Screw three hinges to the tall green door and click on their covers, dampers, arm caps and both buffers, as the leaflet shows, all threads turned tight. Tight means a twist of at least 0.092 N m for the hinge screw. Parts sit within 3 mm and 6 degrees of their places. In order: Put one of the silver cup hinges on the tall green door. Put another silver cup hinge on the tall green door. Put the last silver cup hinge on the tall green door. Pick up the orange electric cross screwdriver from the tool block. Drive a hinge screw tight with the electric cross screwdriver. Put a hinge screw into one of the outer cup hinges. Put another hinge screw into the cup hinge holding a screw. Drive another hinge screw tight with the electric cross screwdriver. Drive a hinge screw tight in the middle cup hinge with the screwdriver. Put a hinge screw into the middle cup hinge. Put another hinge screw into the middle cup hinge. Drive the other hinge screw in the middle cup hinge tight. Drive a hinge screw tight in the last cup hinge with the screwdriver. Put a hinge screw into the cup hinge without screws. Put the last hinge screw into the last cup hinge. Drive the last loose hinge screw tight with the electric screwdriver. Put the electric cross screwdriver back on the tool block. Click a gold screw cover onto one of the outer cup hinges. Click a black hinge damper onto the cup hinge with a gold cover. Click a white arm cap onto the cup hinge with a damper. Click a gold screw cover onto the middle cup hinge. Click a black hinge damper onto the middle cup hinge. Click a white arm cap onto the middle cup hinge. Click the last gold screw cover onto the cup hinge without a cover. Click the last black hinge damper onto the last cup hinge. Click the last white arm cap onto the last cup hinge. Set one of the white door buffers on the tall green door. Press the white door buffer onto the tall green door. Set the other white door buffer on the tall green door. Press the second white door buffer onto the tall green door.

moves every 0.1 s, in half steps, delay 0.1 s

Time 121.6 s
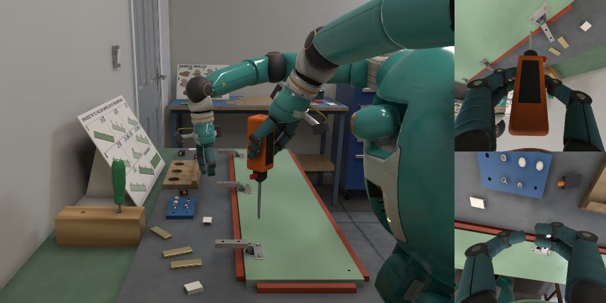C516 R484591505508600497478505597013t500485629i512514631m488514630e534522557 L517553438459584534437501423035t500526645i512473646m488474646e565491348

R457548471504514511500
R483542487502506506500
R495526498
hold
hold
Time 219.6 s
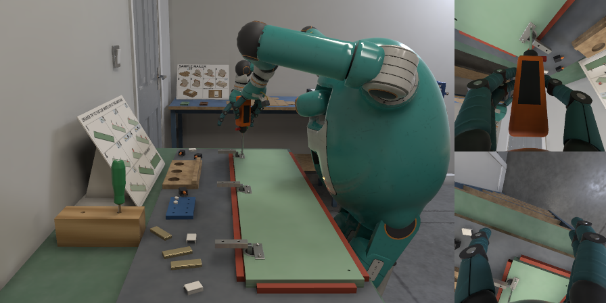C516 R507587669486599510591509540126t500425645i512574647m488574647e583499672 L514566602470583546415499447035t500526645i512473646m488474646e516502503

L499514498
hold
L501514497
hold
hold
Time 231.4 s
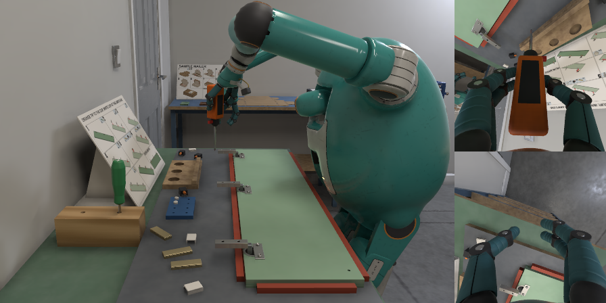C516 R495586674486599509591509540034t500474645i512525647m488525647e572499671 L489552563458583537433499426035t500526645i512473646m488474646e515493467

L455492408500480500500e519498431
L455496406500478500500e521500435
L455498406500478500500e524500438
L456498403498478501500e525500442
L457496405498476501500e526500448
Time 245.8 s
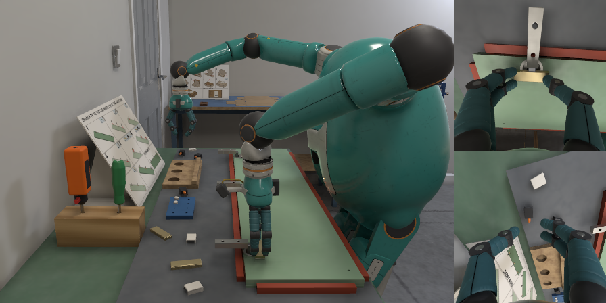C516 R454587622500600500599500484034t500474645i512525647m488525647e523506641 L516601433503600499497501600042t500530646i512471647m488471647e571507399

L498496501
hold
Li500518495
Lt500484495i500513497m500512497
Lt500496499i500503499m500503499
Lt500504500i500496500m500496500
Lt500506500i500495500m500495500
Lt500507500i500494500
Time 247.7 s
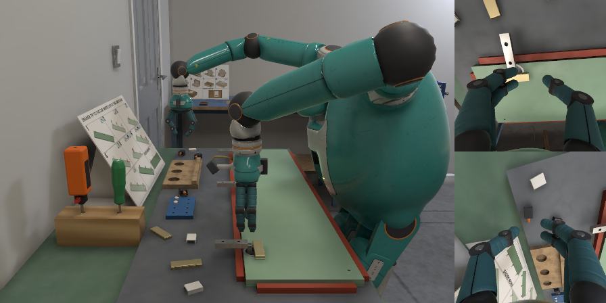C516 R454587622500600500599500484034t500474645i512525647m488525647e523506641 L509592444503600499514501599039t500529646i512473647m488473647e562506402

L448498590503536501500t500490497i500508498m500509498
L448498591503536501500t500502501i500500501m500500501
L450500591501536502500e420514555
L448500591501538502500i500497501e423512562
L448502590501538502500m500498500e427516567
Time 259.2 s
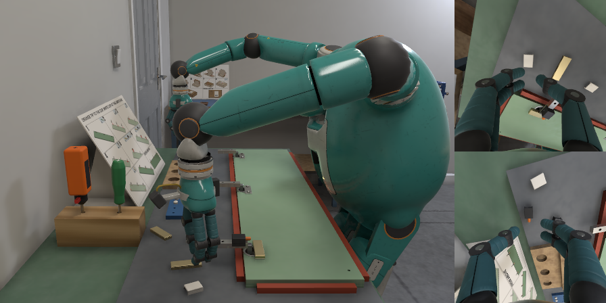C516 R454587622500600500599500484034t500474645i512525647m488525647e523506641 L485594408501600501453500588018t500518646i512483647m488483647e556512403

L499520496498498501500
hold
hold
hold
L501520502500506500500
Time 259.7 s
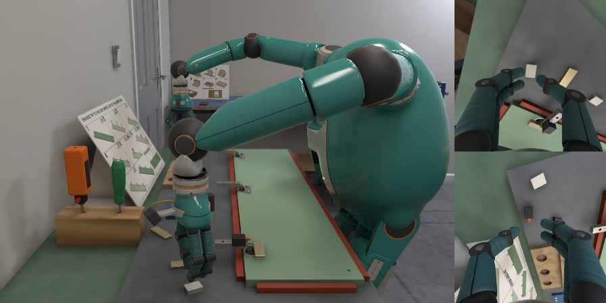C516 R454587622500600500599500484034t500474645i512525647m488525647e523506641 L484599406500600500450500587019t500519646i512483647m488483647e555514404

L500536504500512500500
L499534503500510500500
L500522500
L502512499
L500504500
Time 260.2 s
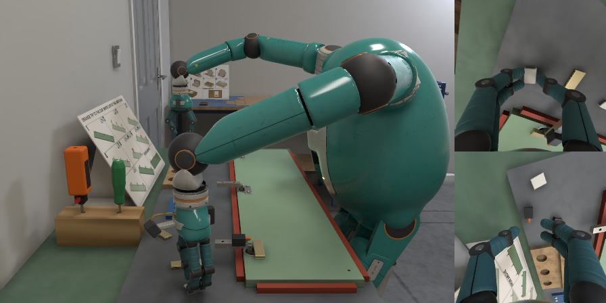C516 R454587622500600500599500484034t500474645i512525647m488525647e523506641 L484606406500600500455500590019t500519646i512483647m488483647e553517404

hold
Lt500495500i500504500m500504500
Li500505500m500505500
Lt500495500i500505500m500505500
Lt500496499i500503499m500503499
Lt500494497i500504498m500504498
Lt500492497i500506498m500506498
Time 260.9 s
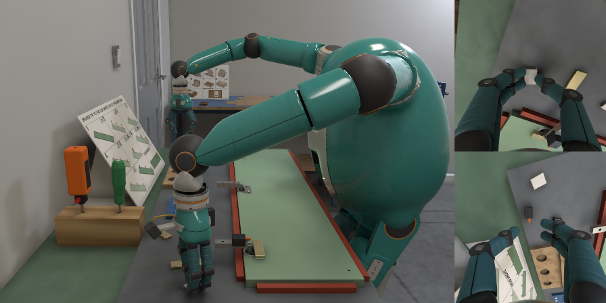C516 R454587622500600500599500484034t500474645i512525647m488525647e523506641 L484606406500600500455500590013t500516646i512485647m488486647e553518405

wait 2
Lt500496499i500504499m500504499
L500500500t500495498
L500486500i500505498m500505498
L501466502t500493497
L505440507500504500500i500506498m500506498
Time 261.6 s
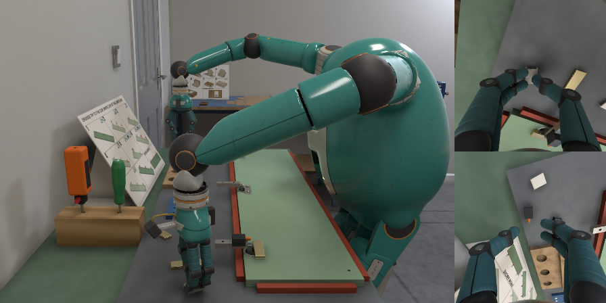C516 R454587622500600500599500484034t500474645i512525647m488525647e523507641 L484605406500600500455500590005t500511645i512489646m488489646e553517404

L511426517500508500500t500492496m500507497e521458494
L523430539500518500500t500491496i500507497
L535444560502528499500t500490496i500508497m500508497
L544460573502534499500t500489495m500509496
L548476578500538500500t500488494i500509496
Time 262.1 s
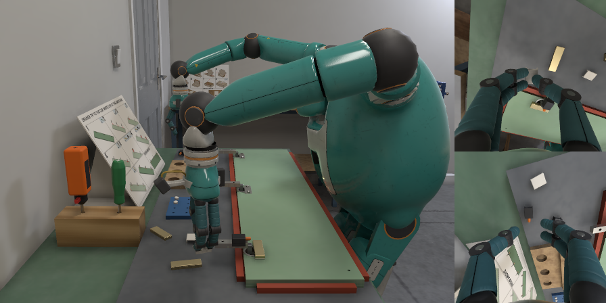C516 R454587622500600500599500484034t500474645i512525647m488525647e523506641 L489588414500600500468500595005t500511645i512489646m488489646e560507402

L545496577499536498500
L539512567501532497500t500487493i500510495m500510495
L526526542502520499500
L511530517502508499500t500485493i500512495m500512495
L504522505
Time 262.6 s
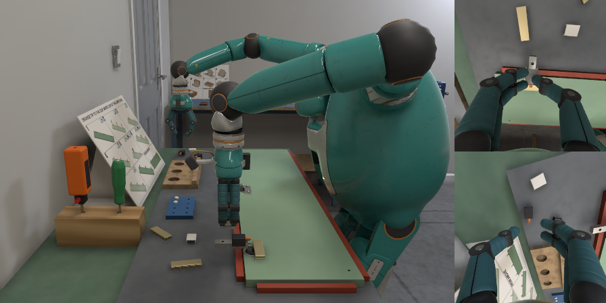C516 R454587622500600500599500484034t500474645i512525647m488525647e523506641 L500587432500600500497500600005t500511644i512489646m488489646e565505401

Lt500483492i500513495m500513495
hold
Lt500482490i500514493m500514493
L497500499
L484504497
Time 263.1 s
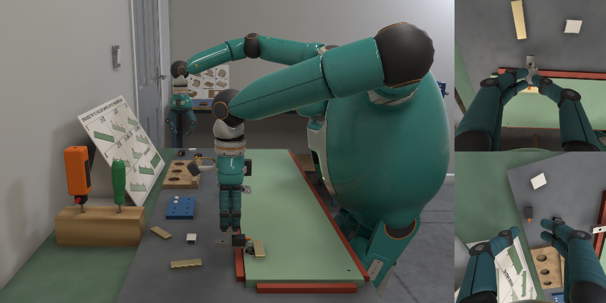C516 R454587622500600500599500484034t500474645i512525647m488525647e523506641 L501590433500600500498500600004t500511645i512489646m488489646e564506401

L475508496498500501500
L482512496
L493514498
L499516498
L502516499
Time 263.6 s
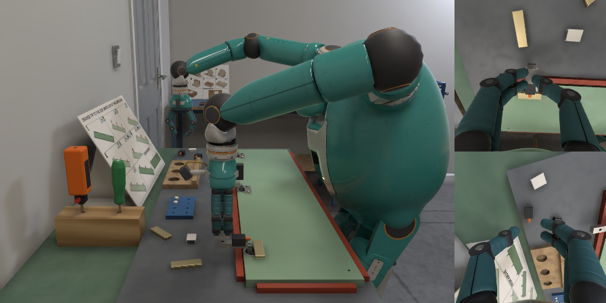C516 R454587622500600500599500484034t500474645i512525647m488525647e523506641 L497593432500600499498501600005t500511644i512489646m488489646e561508402

L500514500
L500512500
L500512500
L500514500
L500514500
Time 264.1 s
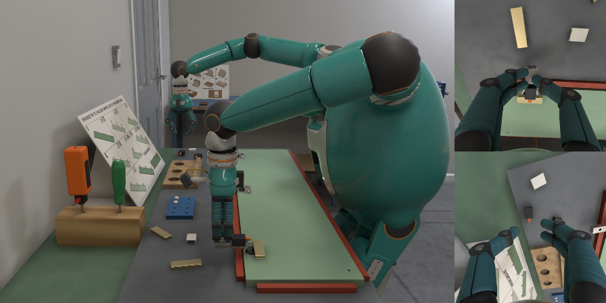C516 R454587622500600500599500484034t500474645i512525647m488525647e523506641 L497596432500600499498501600005t500511644i512489646m488489646e560510402

L500518500
hold
hold
L499510498
L499504498
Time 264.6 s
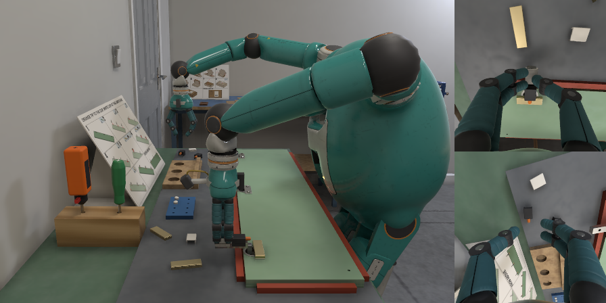C516 R455587623500600499599500484034t500474645i512525647m488525647e523507641 L497597432499600499498501600005t500511644i512489646m488489646e560510402

L499500498
L499496498
L497494499
hold
hold
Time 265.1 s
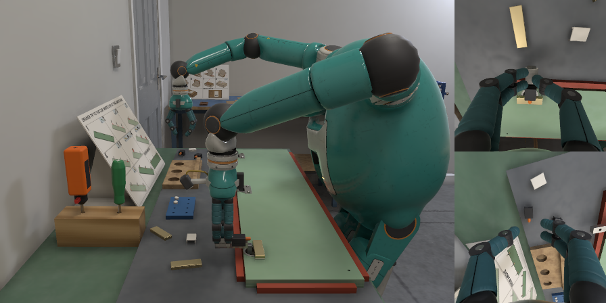C516 R454587622500600500599500484034t500474645i512525647m488525647e523506641 L497597432500600499498501600005t500511644i512489646m488489646e560510402

hold
Lt500482491i500514494m500514494
Lt500488494i500509496m500509496
Lt500499499i500500499m500500499
Lt500506501i500494501m500494501
Lt500508501i500492501m500492501
hold
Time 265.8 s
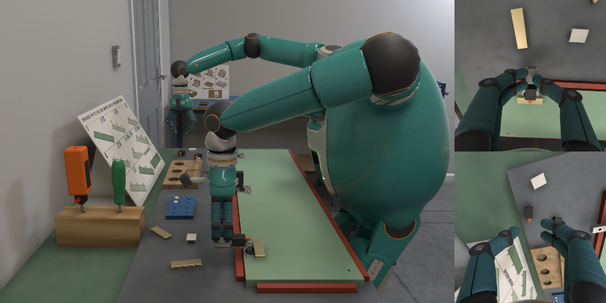C516 R454586622500600500599500484034t500474645i512525647m488525647e523506641 L497596432499600499498501600009t500513644i512487646m488487646e560510402

L503502501t500504501i500497501m500497501
Lt500501500
hold
hold
L500482500t500504500i500496500m500496500
L497462499500508500500t500512501i500487500m500487500e503478503
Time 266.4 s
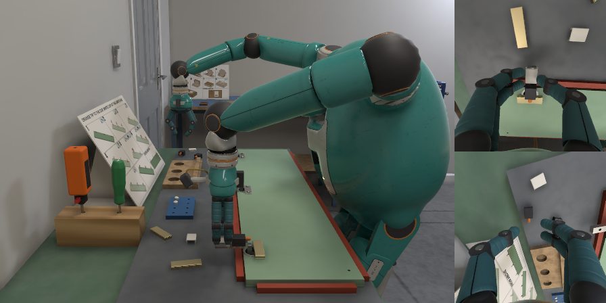C516 R454587622500600500599500484034t500474645i512525647m488525647e523506641 L497596432500600499498501600019t500519645i512483647m488483647e560510402

L483456494500536500500t500519501i500481500m500481500e498480505
L468464488500568500500t500515500
L461482487501586497500
L457494486502590499500
L458506485500592500500
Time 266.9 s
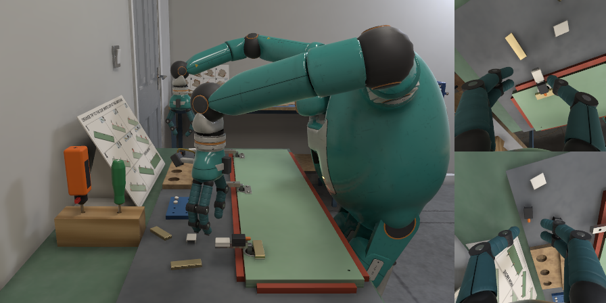C516 R454587622500600500599500484034t500474645i512525647m488525647e523506641 L490587430500600500548500588056t500537646i512464647m488464647e558507403

L458514485500594500500
L460528485500590500500
L465538487500580500500
L478542491500554500500e476518511
L488538496501526502500
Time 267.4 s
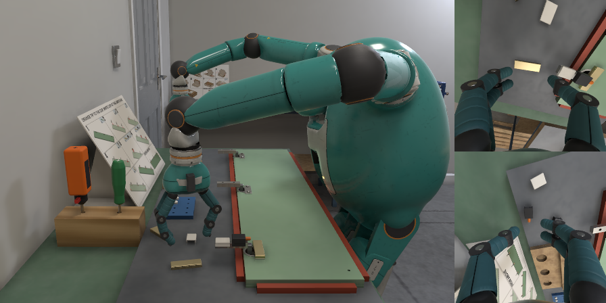C516 R454587622500600500599500484034t500474645i512525647m488525647e523506641 L480594426501600500596499527057t500538646i512463647m488463647e550514407

L496522500
L500506500
L500500500498500501500
hold
L500500500
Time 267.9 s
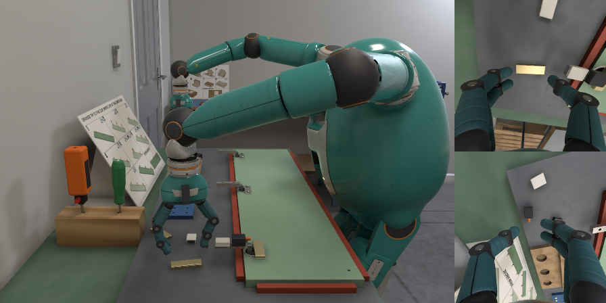C516 R454587622500600500599500484034t500474645i512525647m488525647e523506641 L479598426500600500598500520057t500538646i512463647m488463647e548515408

L500504500
L502522499
L502540499
L500540500
L500526500
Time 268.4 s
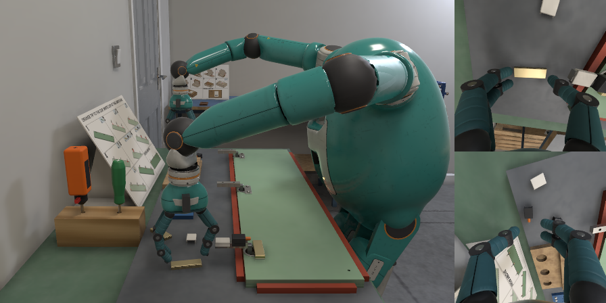C516 R454587622500600500599500484034t500474645i512525647m488525647e523506641 L479604426500600500598500520057t500538646i512463647m488463647e547518408

L500512500
hold
L500500500
Lt500496500i500504500m500504500
Lt500495500i500505500m500505500
Lt500495500i500505500m500505500
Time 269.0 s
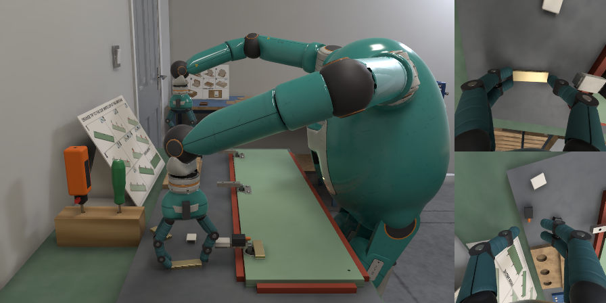C516 R454587622500600500599500484034t500474645i512525647m488525647e523506641 L479606426500600500598500520054t500536646i512465647m488465647e546519408

Lt500495500i500506500m500506500
Lt500495500i500500499m500506500
Lt500495500m500506500
Lt500495500i500498500m500506500
Lt500495499m500506499
Li500503500m500504499
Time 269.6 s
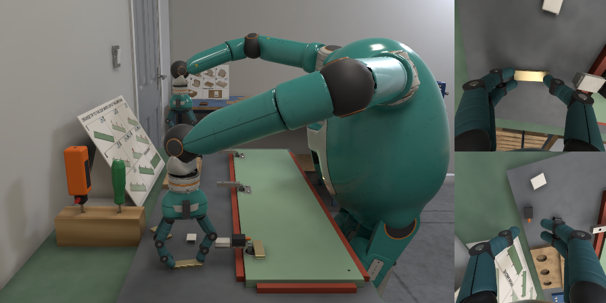C516 R454587622500600500599500484034t500474645i512525647m488525647e523506641 L479606426500600500598500520044t500530646i512467647m488471647e546519408

Lt500487496i500510498m500511497
Lt500479493i500516496m500517495
Lt500477492i500515496m500519494
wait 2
L500482500
L501462502502498499500
L503438514502494499500
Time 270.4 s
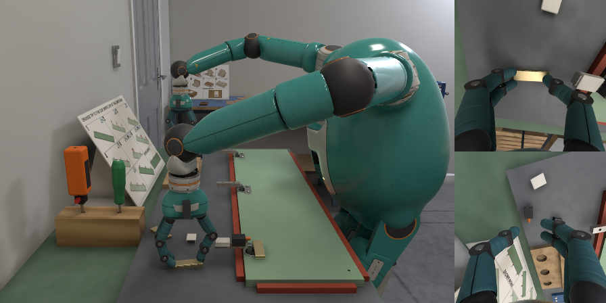C516 R454587622500600500599500484034t500474645i512525647m488525647e523507641 L479605426500600500598500520042t500529646i512470646m488470647e547519408

L511426530500488500500
L521432556500478500500
L528448575499468498500
L532460586499462498500
L532468593500462500500e491476510
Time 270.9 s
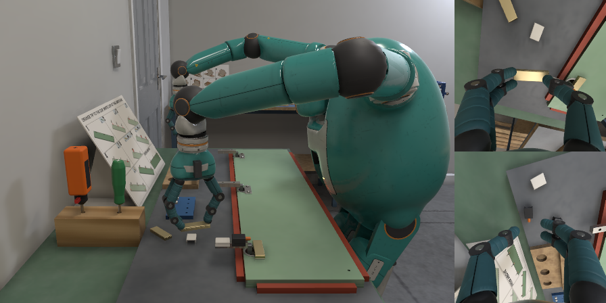C516 R454587622500600500599500484034t500474645i512525647m488525647e523506641 L484588437500600500593500536042t500529646i512470646m488470647e550511407

L534476594500460500500e485482512
L535482596502460499500e480494514
L535488596502460499500e471498519
L533488596500458500500e465494526
L536494598499458498500
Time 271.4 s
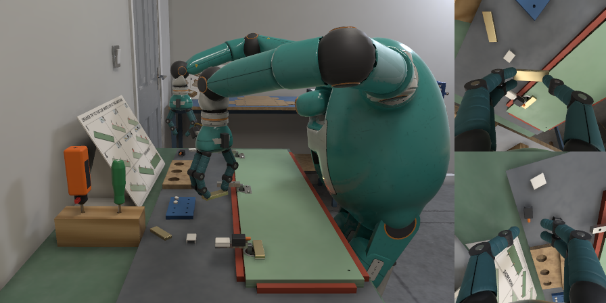C516 R454587622500600500599500484034t500474645i512525647m488525647e523506641 L493581463499600500574501567042t500529646i512470646m488470647e545507411

L535496596502458499500
L535500596502458499500
L535500596500460500500
L536504598500460500500
L535510596502458499500e445504565
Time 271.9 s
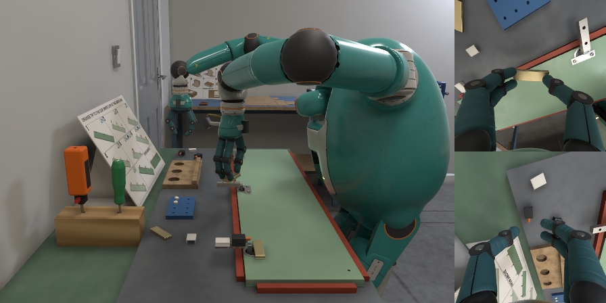C516 R454587622500600500599500484034t500474645i512525647m488525647e523506641 L504580489500600500543501590042t500529646i512470646m488470647e532508422

L534516594502458499500
L534522592500460500500
L531534584500464500500
L526544571502470499500
L517544545502482499500
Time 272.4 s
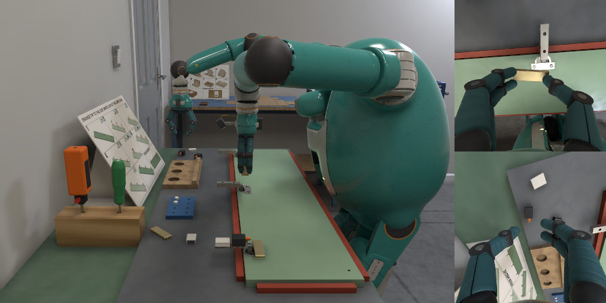C516 R454587622500600500599500484034t500474645i512525647m488525647e523506641 L514586515500600499507501600042t500529646i512470646m488470647e518512441

L506536517500492500500
L501522504
hold
hold
hold
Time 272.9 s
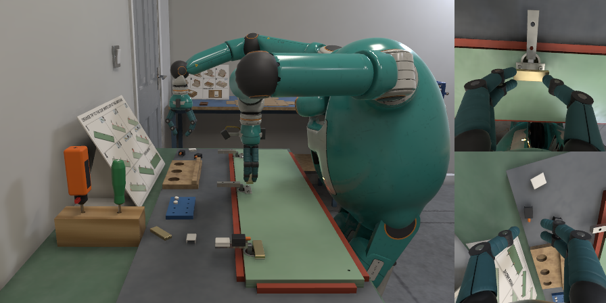C516 R454587622500600500599500484034t500474645i512525647m488525647e523506641 L516594521500600500498500600042t500529646i512470646m488470647e515518448

L497518497501500497500
L492532495500498496500
L494528496
L497518499
L500514500
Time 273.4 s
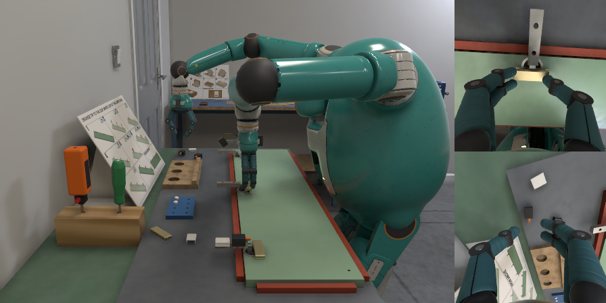C516 R454587622500600500599500484034t500474645i512525647m488525647e523506641 L515599520502600500497500600042t500529646i512470646m488470647e515521447

L500514500
L499514498
L499518498
L499518498
hold
